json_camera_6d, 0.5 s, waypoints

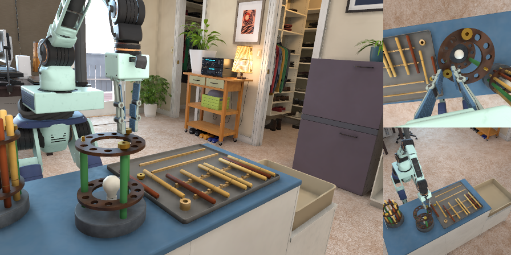R -169 -8 730, -6 97 25, -65 15 -74, 26. Base. Camera 1131, 7 -96 -25
{"arm": {"position": [-0.169, -0.008, 0.730], "rotation": [0.756, 0.208, -0.621, -0.652, 0.154, -0.742], "gripper": 0.026}, "base": [0.000, 0.000, 0.000]}

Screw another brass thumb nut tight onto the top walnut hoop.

{"arm": {"position": [-0.173, -0.010, 0.728], "rotation": [0.765, 0.213, -0.609, -0.641, 0.153, -0.752], "gripper": 0.041}, "base": [0.000, 0.000, 0.000]}
